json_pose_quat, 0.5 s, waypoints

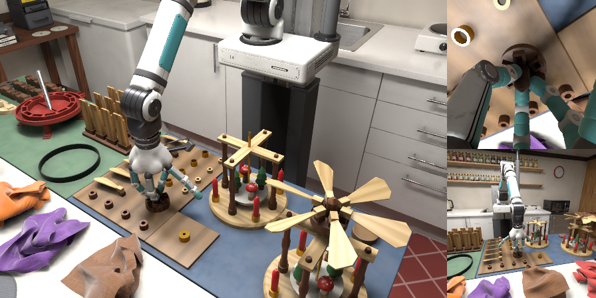R 679 56 893, 0 0 -100, 100 0 0, 13, tips 0 -14 147, 112 -36 129, 10 11 147, -8 12 147, -112 -36 129. Base. Camera 1142 616 1509, -66 -49 -57, -58 81 -2
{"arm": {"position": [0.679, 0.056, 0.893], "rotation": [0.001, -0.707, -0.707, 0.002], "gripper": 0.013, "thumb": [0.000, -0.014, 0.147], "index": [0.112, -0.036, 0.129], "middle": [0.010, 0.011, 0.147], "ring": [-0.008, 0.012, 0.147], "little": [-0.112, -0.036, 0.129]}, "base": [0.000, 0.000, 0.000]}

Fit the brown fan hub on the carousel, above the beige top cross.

{"arm": {"position": [0.679, 0.058, 0.945], "gripper": 0.000, "thumb": [0.000, -0.003, 0.141], "index": [0.112, -0.036, 0.130], "middle": [0.002, 0.004, 0.140], "ring": [0.000, 0.004, 0.140], "little": [-0.111, -0.036, 0.130]}}
